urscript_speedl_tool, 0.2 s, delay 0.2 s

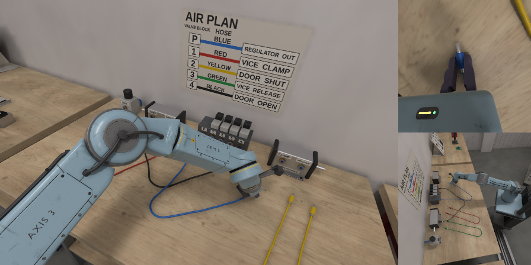R 236 554 413, 45 87 22, 45 -1 -89, 13. Base. Camera 571, 5 60 79, 100 -8 0

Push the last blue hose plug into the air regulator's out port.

speedl(in_tool([0.030, -0.028, -0.078, 0.03, 0.00, -0.06]), a=5)
rq_move(255)
set_base([0.000, 0.000, 0.00])
